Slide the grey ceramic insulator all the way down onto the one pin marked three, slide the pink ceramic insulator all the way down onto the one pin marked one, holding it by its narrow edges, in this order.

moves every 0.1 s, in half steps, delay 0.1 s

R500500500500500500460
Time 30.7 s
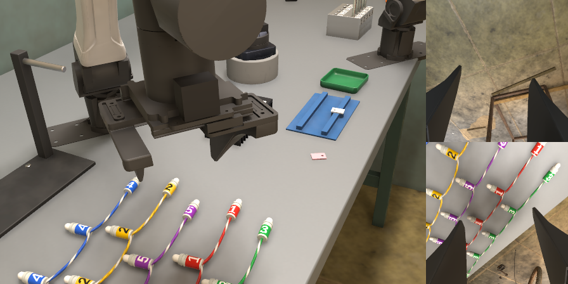C532 R488570349501600500592499540075 L624570409499600499591501541075

R504504511498494499460
R513510529495486497467
R519514561492474498500
R527518594492462498500
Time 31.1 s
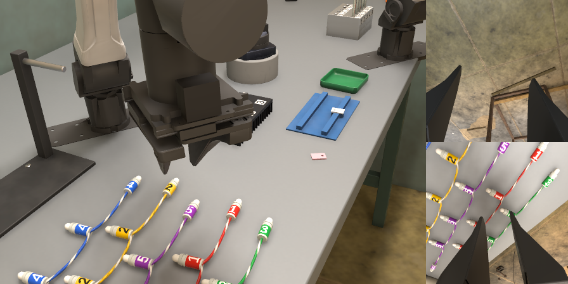C532 R489571352501600500591499542028 L624570409499600499591501541075

R526522618494456499500
R526526631494452499500
R523528637496450500500
R526530636496450500500
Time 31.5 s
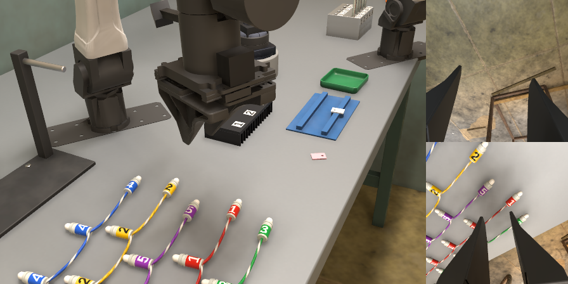C532 R492574372501600500579499561028 L624570409499600499591501541075

R526532636496452500500
R531530636496454498500
R529530631496460498500
R528530619496470498500
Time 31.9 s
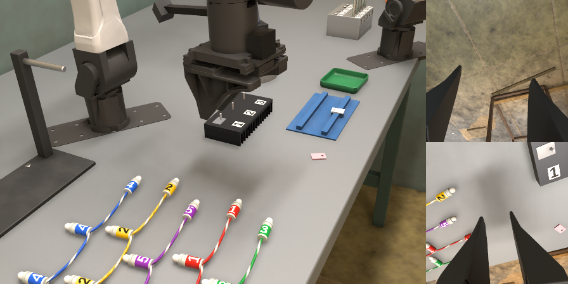C532 R496579394500600500558500581028 L624570409499600499591501541075

R522530596496482498500
R513530567
R508524538498504499500
R505516516
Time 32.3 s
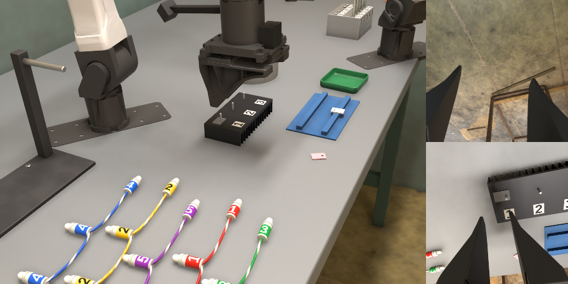C532 R498583410500600500547500588028 L624570409499600499591501541075

hold
hold
R503506499
R504522500499500497500
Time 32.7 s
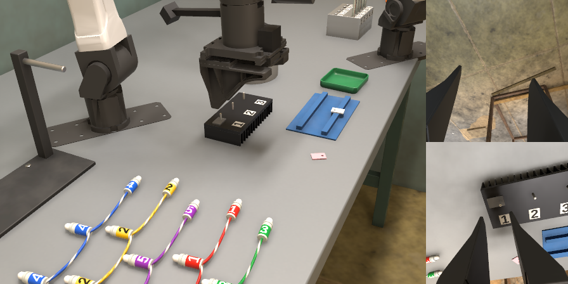C532 R498585411501600501550499587028 L624570409499600499591501541075

R505538503502496496500
R504542502503494499500
R503536499504494500500
R505522498504494500500
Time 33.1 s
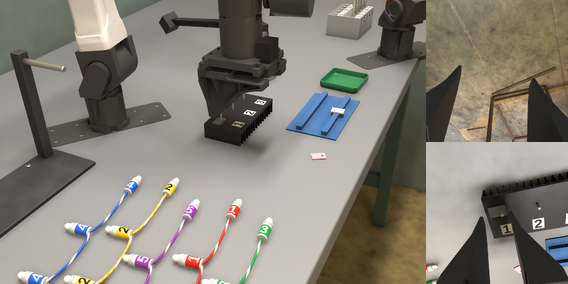C532 R497589412499600501548500588028 L624570409499600499591501541075

hold
R504506500
hold
hold
R504508497504498502500
